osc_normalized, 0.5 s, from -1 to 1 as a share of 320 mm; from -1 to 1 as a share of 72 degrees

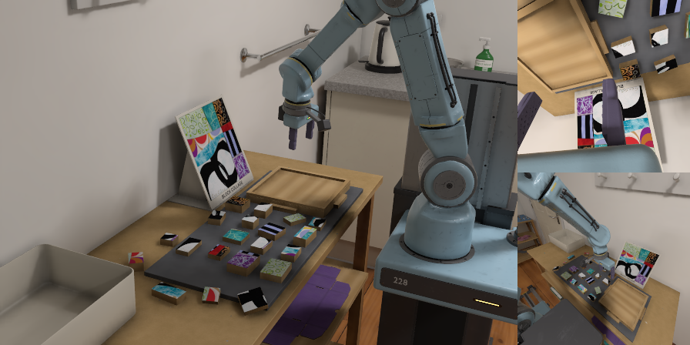R -9 -387 220, -10 -7 -99, 98 -16 -8, 72. Camera 1424 166 757, -85 -38 -37, -42 91 3

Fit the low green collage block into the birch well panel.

[0.072, 0.003, -0.156, 0.023, -0.056, -0.209, -1.00]
